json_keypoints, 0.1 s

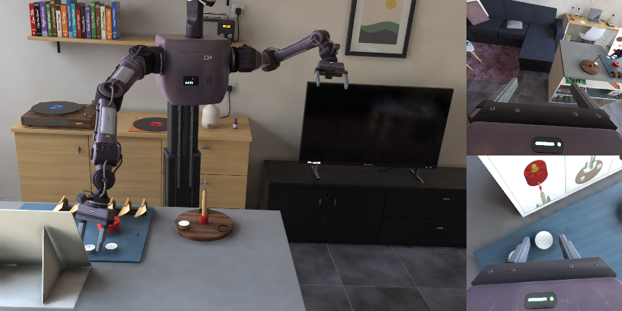R 664 -495 31, 32 -27 -91, -63 -78 0, 60. L 274 551 420, 79 -30 -53, -32 -95 5, 110. Base. Camera 2029 -567 855, -87 34 -36, 34 94 5
{"right": {"points": [625.2, -462.6, 139.9, 689.4, -463.6, 30.9, 639.0, -525.5, 31.1]}, "left": {"points": [179.0, 587.4, 483.5, 253.3, 489.9, 423.6, 295.2, 612.8, 416.6]}, "base": [0.0, 0.0, 0.000]}

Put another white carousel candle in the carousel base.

{"right": {"points": [625.0, -462.7, 140.1, 680.8, -474.2, 31.2, 647.4, -515.1, 31.2]}, "left": {"points": [178.8, 587.4, 483.7, 253.1, 489.9, 423.7, 295.0, 612.7, 416.7]}, "base": [0.0, 0.1, 0.000]}
